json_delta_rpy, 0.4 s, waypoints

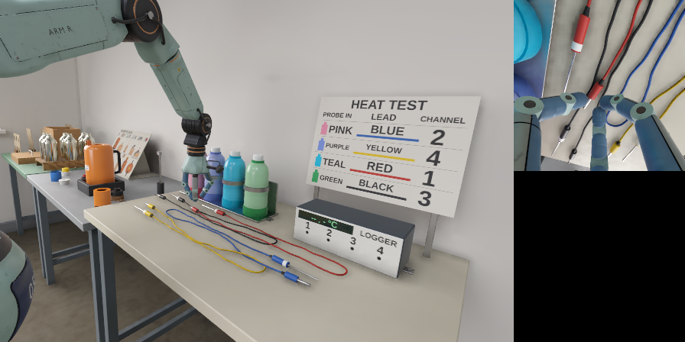R 511 291 60, 2 7 -100, -100 -1 -2, 14, tips 0 -26 141, 9 4 146, -8 5 146. Base. Camera 97 -516 345, 63 75 -20, 77 -64 6

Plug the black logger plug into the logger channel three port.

{"arm": {"position": {"x": -7.0, "y": 0.0, "z": -42.2}, "rotation": {"roll": -0.4, "pitch": 0.3, "yaw": -0.5}, "grip": 0.14, "thumb": {"thumb_x": 0.0, "thumb_y": -8.4, "thumb_z": 5.4}, "index": {"index_x": -0.2, "index_y": 0.0, "index_z": 0.1}, "middle": {"middle_x": 0.2, "middle_y": 0.1, "middle_z": 0.2}}}
